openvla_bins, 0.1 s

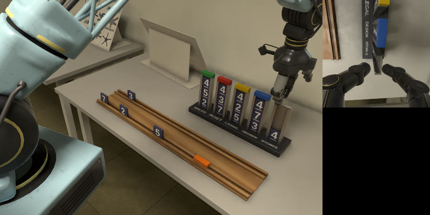R 397 -40 878, 8 78 62, 69 -49 53, 22, tips 0 -24 176, 30 124 158, 0 22 178, -30 124 157. Camera 678, 0 -83 -56

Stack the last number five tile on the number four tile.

110 127 128 128 128 128 37 128 128 128 128 128 128 128 128 128 128 128 128
